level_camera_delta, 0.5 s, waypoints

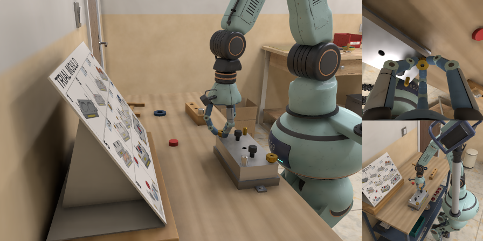R 124 349 825, 0 100 -1, -29 0 96, 19, tips 0 -18 146, 16 8 146, -15 9 146. Base. Camera 428, 0 36 93, 100 0 0

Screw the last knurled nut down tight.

R500500500500566500485t500519490i475488484m521485485 B500500500
